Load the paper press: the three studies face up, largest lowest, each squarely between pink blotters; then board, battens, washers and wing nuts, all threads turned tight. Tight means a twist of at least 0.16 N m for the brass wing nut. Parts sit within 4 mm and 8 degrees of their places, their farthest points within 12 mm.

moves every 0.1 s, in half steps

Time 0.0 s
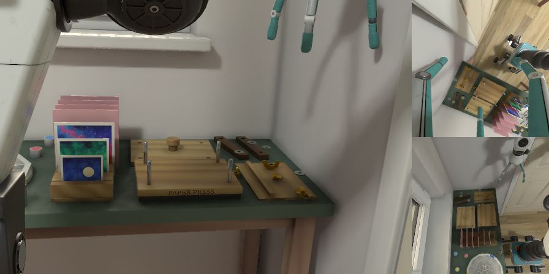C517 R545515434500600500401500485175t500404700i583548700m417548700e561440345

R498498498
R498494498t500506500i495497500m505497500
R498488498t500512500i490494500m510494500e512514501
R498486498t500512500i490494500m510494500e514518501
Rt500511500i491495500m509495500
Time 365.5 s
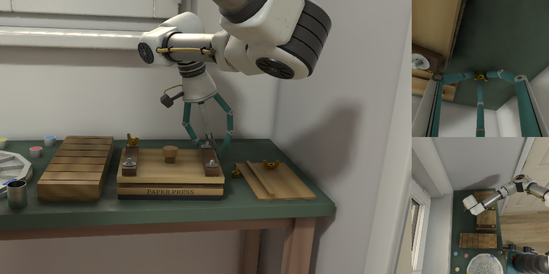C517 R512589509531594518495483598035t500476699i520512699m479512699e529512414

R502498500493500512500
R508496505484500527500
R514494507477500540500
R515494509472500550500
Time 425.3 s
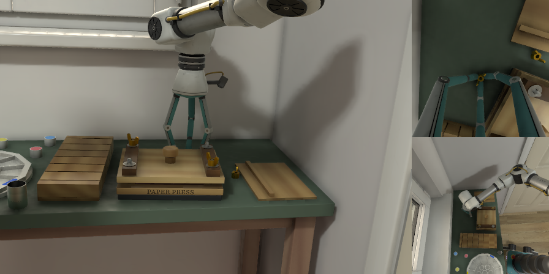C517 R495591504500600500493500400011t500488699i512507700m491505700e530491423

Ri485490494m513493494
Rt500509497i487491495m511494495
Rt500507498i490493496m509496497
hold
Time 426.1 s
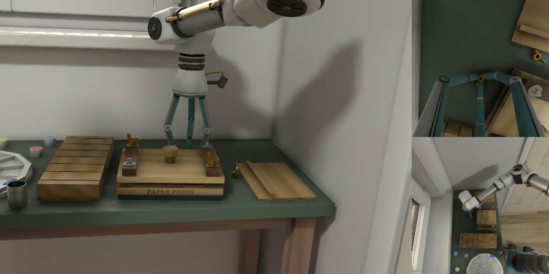C517 R495591504500600500493500400011t500488699i512507700m491505700e530491423

R498492498
R498484498
R498470498
R496456494
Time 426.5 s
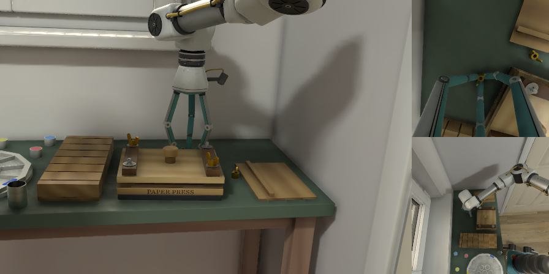C517 R495588504500600500492500400011t500488699i512507700m491505700e531490423

R489432483500496500500
R482412469500494500500
R475400454500492500500
R468402442500490500500
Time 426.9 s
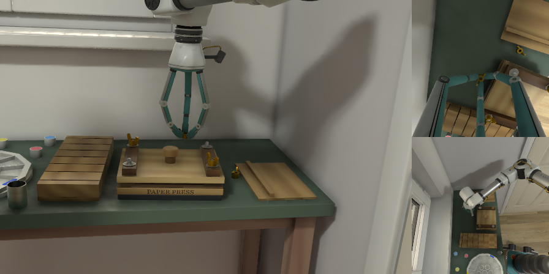C517 R492574498500600501496501400011t500488699i512507700m491505700e535485420

R459424427498486500500
R450450410498482500500t500508497i489491495
R445474398498478500500t500508498m509497497
R442488391498478500500
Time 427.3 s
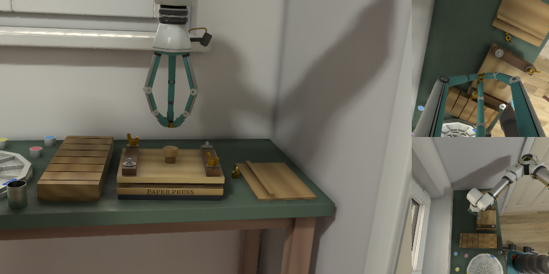C517 R484565483500600500507500400011t500488699i512507700m492506700e541481414

R442496391498476500500
R440498391498476500500m508496497
R440500391500476500500
R442502393500476500500e514498471
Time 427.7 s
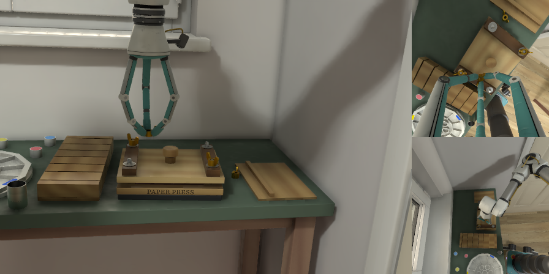C517 R475565465501600500521500402011t500488699i512507700m492506699e544481408

R445508398498480502500
R450516410498484502500
R461518429498488500500
R473516452
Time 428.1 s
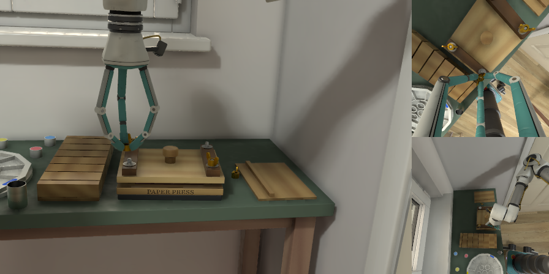C517 R467568452500600500530500404011t500488699i512507700m492506699e544483405

R484508473500496500500
hold
hold
hold
R504500504
